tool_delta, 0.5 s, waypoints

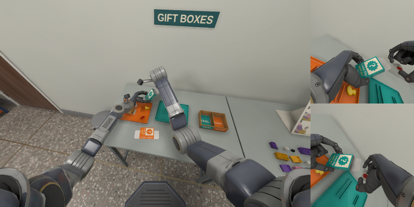R 39 505 549, 21 98 1, -4 0 100, 20, tips 17 22 106, 17 71 108, 6 44 67, -10 41 60, -22 41 54. L -51 569 555, 91 32 26, 26 2 -96, 51, tips 15 -13 124, 23 -79 125, 6 -79 125, -10 -43 56, -22 -41 51. Base. Head 0 49. Camera 648, 0 75 66, 100 0 0

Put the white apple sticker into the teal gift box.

R509524469492463481497t500501499i500497499m500500500r500501499l500500500 L500500500500500500485t502468493i499514498m499518495r500500501l500500500 B500500500 E501500
